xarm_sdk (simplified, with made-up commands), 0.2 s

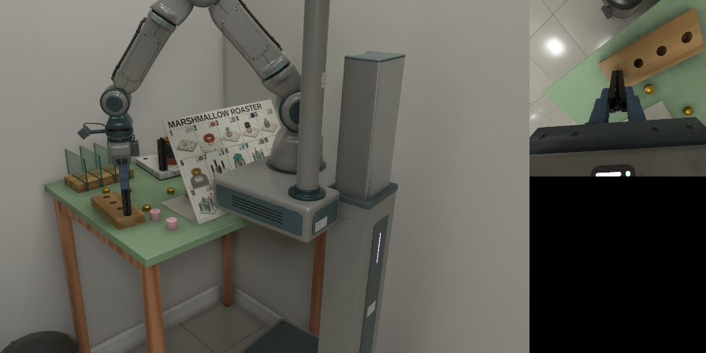R 385 332 121, 0 0 -100, 80 -60 0, 22. Base. Camera -640 1029 617, 57 -73 -37, -78 -62 2
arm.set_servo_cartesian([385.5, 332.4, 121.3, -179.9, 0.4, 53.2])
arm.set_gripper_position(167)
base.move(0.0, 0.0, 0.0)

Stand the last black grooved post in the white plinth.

arm.set_servo_cartesian([388.1, 330.0, 146.1, -179.9, 0.3, 53.2])
arm.set_gripper_position(0)
base.move(-0.1, 0.0, 0.0)
